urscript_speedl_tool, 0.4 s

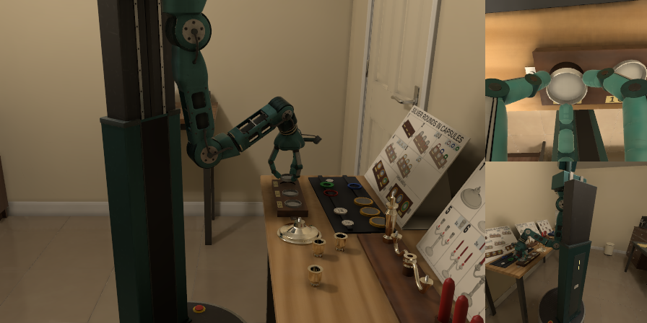R 153 546 1493, 0 100 0, -52 0 -85, 45, tips 0 -30 152, 27 16 152, -27 16 152. Base. Camera 602, 0 32 95, 100 0 0

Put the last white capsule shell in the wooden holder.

speedl(in_tool([0.000, 0.000, 0.046, 0.00, 0.00, 0.00]), a=5)
rq_move(203)
set_thumb([0.000, 0.000, 0.000])
set_index([0.000, 0.000, 0.000])
set_middle([0.000, 0.000, 0.000])
set_base([0.000, 0.000, 0.000])
